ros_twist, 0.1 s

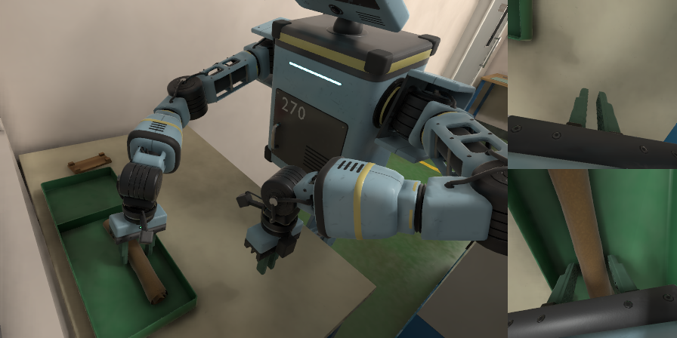R 570 -22 872, 12 0 -99, 99 0 12, 48. L 374 211 950, 0 0 -100, -100 0 0, 15. Base. Camera 711 464 1465, -58 -59 -55, -77 62 15

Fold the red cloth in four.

right_twist: {linear: {x: 0.000, y: 0.000, z: 0.037}, angular: {x: 0.00, y: 0.00, z: 0.00}}
right_gripper: {position: 0.048}
left_twist: {linear: {x: 0.000, y: 0.000, z: 0.000}, angular: {x: 0.00, y: 0.00, z: 0.00}}
left_gripper: {position: 0.015}
cmd_vel: {linear: {x: 0.000, y: 0.000}, angular: {z: 0.00}}
